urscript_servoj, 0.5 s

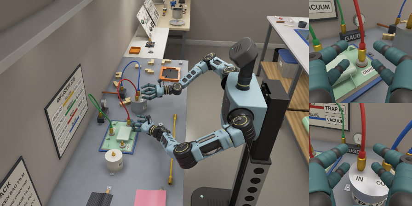R joints 74 74 -102 116 140 38 26, 598 -272 1061, 98 19 -8, 19 -98 9, 38, tips 18 -27 131, 19 28 131, -19 27 131, -19 -27 131. L joints 66 23 -102 86 -44 -38 -150, 613 -60 989, 82 -56 -7, -57 -82 0, 39, tips 18 28 131, 19 -27 131, -19 -27 131, -19 27 131. Torso joints 748. Base. Camera 350 1149 1986, 10 -81 -57, -99 -12 0
servoj([1.2923, 1.2949, -1.7819, 2.0264, 2.4455, 0.6676, 0.4555]) # right
rq_move(167) # right
set_thumb([0.018, -0.027, 0.131]) # right
set_index([0.019, 0.028, 0.131]) # right
set_middle([-0.019, 0.027, 0.131]) # right
set_ring([-0.019, -0.027, 0.131]) # right
servoj([1.1588, 0.4047, -1.7768, 1.5090, -0.7684, -0.6710, -2.6144]) # left
rq_move(166) # left
set_thumb([0.018, 0.028, 0.131]) # left
set_index([0.019, -0.027, 0.131]) # left
set_middle([-0.019, -0.027, 0.131]) # left
set_ring([-0.019, 0.027, 0.131]) # left
set_torso([0.748])
set_base([0.000, 0.000, 0.0000])

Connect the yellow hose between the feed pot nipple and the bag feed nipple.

servoj([1.5067, 1.4540, -1.8206, 1.9640, 2.4678, -0.0196, 0.4181]) # right
set_thumb([0.018, -0.028, 0.131]) # right
servoj([1.3608, 0.7881, -1.8503, 1.7862, -0.7255, -0.1436, -2.5718]) # left
set_index([0.019, -0.028, 0.131]) # left
set_middle([-0.019, -0.028, 0.131]) # left
set_ring([-0.019, 0.028, 0.131]) # left
set_base([0.000, 0.000, 0.0002])
